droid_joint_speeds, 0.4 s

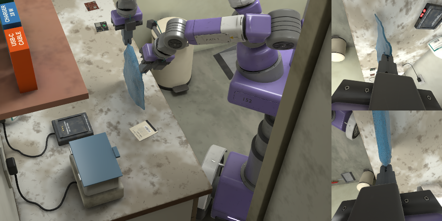R joints 54 4 -17 109 -10 48 -110, 137 -566 1035, -3 -3 -100, 69 -72 0, 3. L joints -55 74 23 58 -17 44 113, 249 -455 1040, -9 -50 -86, 66 -68 32, 2. Torso joints 268. Camera 1368 25 2164, -64 -23 -74, -37 93 4

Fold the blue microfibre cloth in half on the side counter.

[0.10, -0.02, -0.10, 0.54, 0.00, -0.55, -0.12, 0.96, 0.03, -0.18, -0.10, 0.78, 0.00, -0.51, 0.15, 0.96, 0.000]
